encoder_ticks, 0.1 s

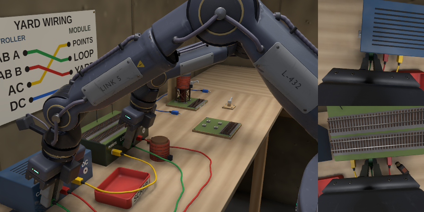R joints -5 71 44 64 -78 68 59, 630 32 42, 33 0 -95, 0 -100 0, 12. L joints -1 47 -24 74 4 38 -18, 631 336 42, 32 0 -95, 0 -100 0, 12. Torso joints 514. Base. Camera 150 767 454, 44 -84 -33, -88 -47 0
1997,2855,2550,2777,1162,2816,2721,12,2034,2578,1777,2892,2096,2484,1843,12,514,0,0,2048

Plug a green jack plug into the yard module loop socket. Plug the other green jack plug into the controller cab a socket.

1994,2862,2548,2758,1157,2809,2711,0,2037,2588,1781,2874,2099,2481,1843,0,514,0,0,2048
